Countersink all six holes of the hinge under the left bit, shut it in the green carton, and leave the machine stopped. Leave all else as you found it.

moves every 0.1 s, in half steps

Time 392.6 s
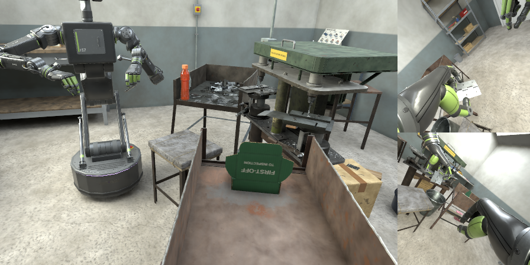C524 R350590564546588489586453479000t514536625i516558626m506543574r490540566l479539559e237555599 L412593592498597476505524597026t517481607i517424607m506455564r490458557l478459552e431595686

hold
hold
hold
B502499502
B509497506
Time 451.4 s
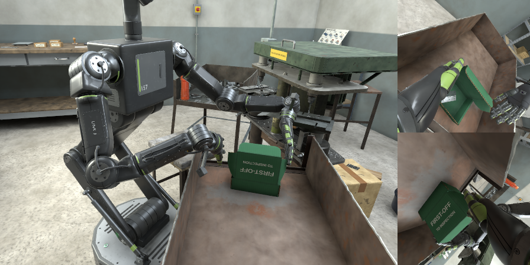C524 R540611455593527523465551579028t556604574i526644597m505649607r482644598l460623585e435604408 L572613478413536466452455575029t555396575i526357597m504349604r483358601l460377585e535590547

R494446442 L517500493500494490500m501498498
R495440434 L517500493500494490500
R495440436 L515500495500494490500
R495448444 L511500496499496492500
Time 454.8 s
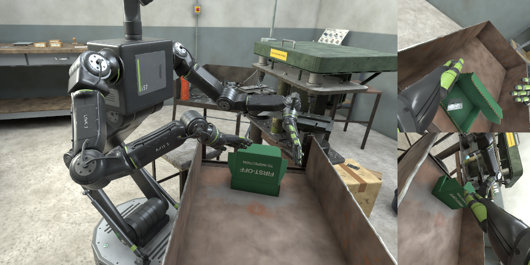C524 R532611433545587481552492585028t556604574i526644597m505650606r482644598l460623585e433593394 L578614476420544461443460572030t555396575i526357596m504347602r483358601l460377585e536590547

R494504509532548516500e499496496
R496500510532546514500e498496498
R498500510534546512500e496498497
R498500510535546510500e496498497
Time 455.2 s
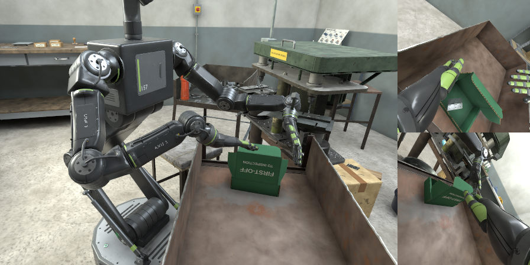C524 R531612435530595491579481558028t556604574i526644597m505650606r482644598l460623585e433592394 L578614476420544461443460572030t555396575i526357596m504347602r483358601l460377585e536590547

R500496512535544508500e497498495
R502494513535542506500e497496495
R502494513536542504500e497496495
R502490511536542502500e496498497
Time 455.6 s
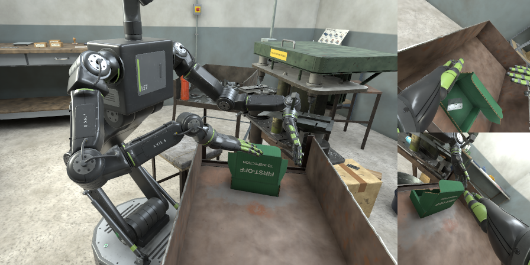C524 R531612438525597508594474523028t556604574i526644597m505650606r482644598l460623585e432592393 L578614476420544461443460572030t555396575i526357596m504347602r483358601l460377585e536590547

R502490513536538502500e496498497
R504490511538536503500e498496498
R504488511536534500500e498496498
R505488509535532500500e498498498
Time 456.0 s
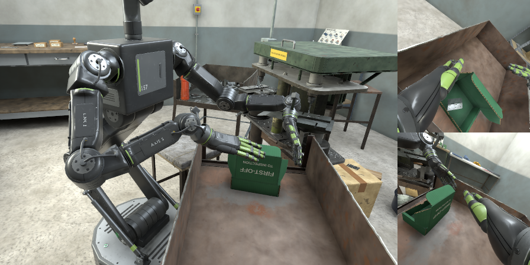C524 R532610441527593525596474493028t556604574i526644597m505650606r482644598l460623585e431591392 L578614476420544461443460572030t555396575i526357596m504347602r483358601l460377585e536590547

R505486509535530500500e498498498
R505486509533528498500e498498498
R503486509531526497500e498498498
R501488508531522499500e498498498
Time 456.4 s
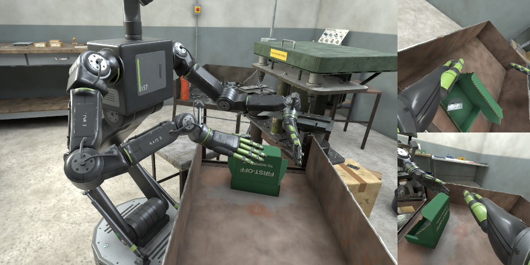C524 R534607444537583542590478463028t556604574i526644597m505650606r482644598l460623585e430591392 L578614476420544461443460572030t555396575i526357596m504347602r483357601l460377585e536590547

R503488507529520499500e498498498
R503488505527518499500e498498498
R501488504525516498500e498498498
R499488506521516498500e498498498
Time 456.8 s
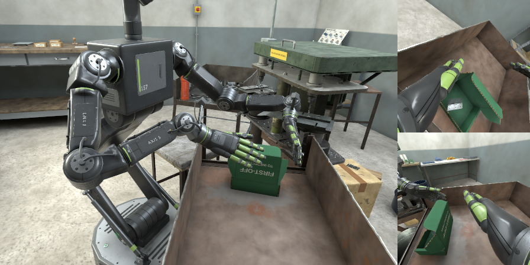C524 R535604445544573552584487448028t556604574i526644597m505650606r482644598l460623585e430590391 L578614476420544461443460572030t555396575i526357596m504347602r483357601l460377585e536590547

R499490504519514497500e500498498
R499492504516510499500e500498498
R500494502513508498500
R500492502509506497500e500500500
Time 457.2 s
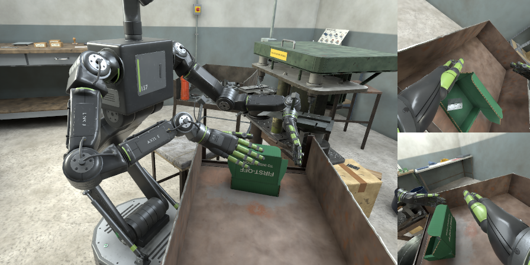C524 R536602446550565557579492439028t556604574i526644597m505650606r482644598l460623585e430591391 L578614476420544461443460572030t555396575i526357596m504347602r483357601l460377585e536590547

R500494502506504499500e501496496
R498496500504502501500
hold
hold
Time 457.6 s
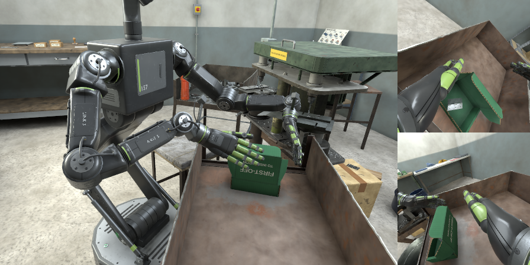C524 R536602446551564558578494438028t556604574i526644597m505650606r482644598l460623585e430590391 L578614476420544461443460572030t555396575i526357596m504347602r483357600l460377585e536590547

hold
Rt502499500i500498501
Rt517484510i499491509m500501499r500499501
Rt522456528i497481518m499488510r502491509l502497504
Rt503427544i496472522m499467518r503483514l505494508
Rt461410542i496472518m499461517r505468520l509487513
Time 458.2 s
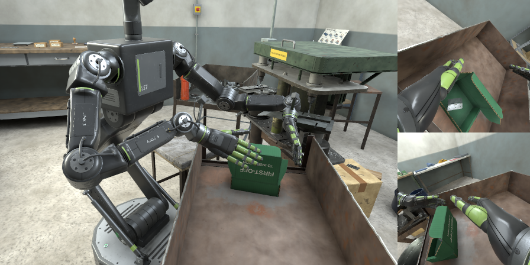C524 R536602446551564558578494438044t576578591i525631609m504644613r483639603l461622587e430590391 L578614476420544461443460572030t555396575i526357596m504347602r483357600l460377585e536590547

Rt441423523i497480511l509486512
Rt452456506r502481509l506491508
Rt476479497m500495500
Rt491492498l502496503
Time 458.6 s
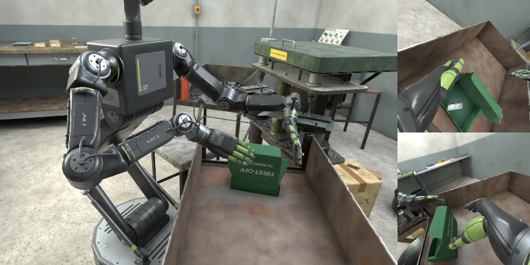C524 R536602446551564558578494438096t519492624i521605625m504609625r487608621l471607600e430590391 L578614476420544461443460572030t555396575i526357596m504347602r483357600l460377585e536590547

R497504506t496510500i500490501m500487500r500488500l502490506 L495496495500502500500
R496520513502502498500t498515501i500488501m500487500r500487500l501491505 L487492483500508500500
R494538525502506498500t499514501i500488500m500488500r500488500l501491504 L480490474500510500500
R490554535502508498500t500506500i500491499m500488500r500488500l500490504 L478490474500510500500
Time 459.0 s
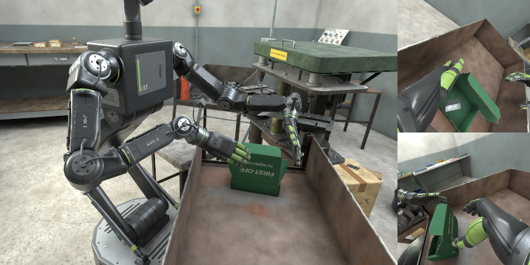C524 R535606449552563558577495436076t515503625i521592626m504595625r487595621l472596607e429594394 L576613473418544464446460574030t555396575i526357596m504347602r483357600l460377585e536589544

R491562543502508498500t500505500i500497500m500495500r500495500l500492503 L483490481500508500500
R498558548502508498500i500496500m500495500r500495500e497546552
R506546546502506500500t500503500m501500500r500497500
R512526537t501511500i500493500m500497500
